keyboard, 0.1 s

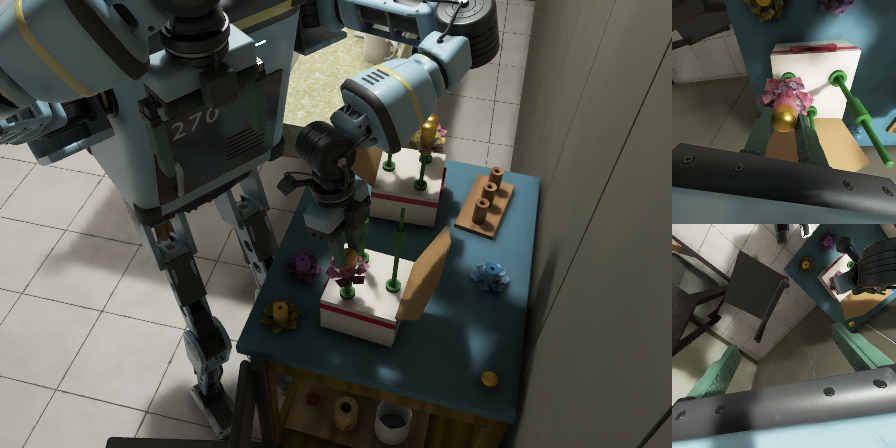R -134 496 573, 0 100 0, 77 0 64, 110. L 30 850 700, 18 97 -14, 59 1 81, 28. Base. Camera 1055, 1 74 67, 100 -1 0

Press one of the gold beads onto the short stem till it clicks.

L> x10
